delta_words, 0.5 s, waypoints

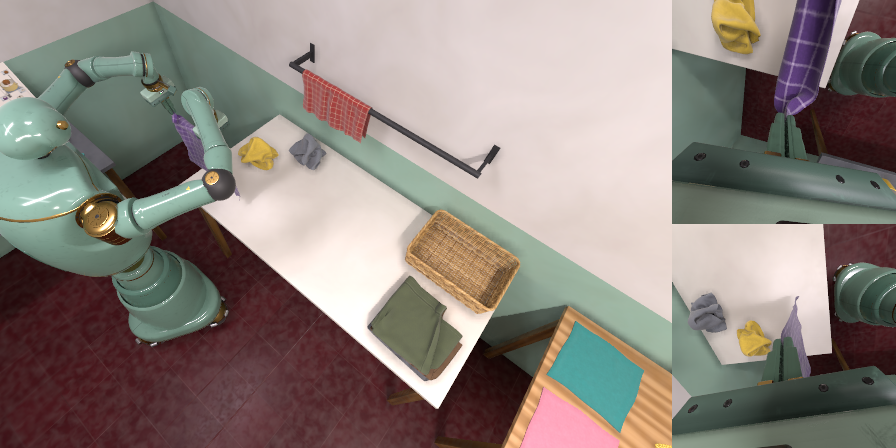R -364 904 860, 9 99 11, -64 15 -76, 2. L -600 928 1056, 9 99 10, -64 13 -76, 2. Base. Camera 1288, 5 86 51, 100 -6 0

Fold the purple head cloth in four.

R right 21 down 6 away 27 tipaway 1 tipright 1 close 1 L right 21 down 4 away 28 tipaway 1 tipright 1 close 2
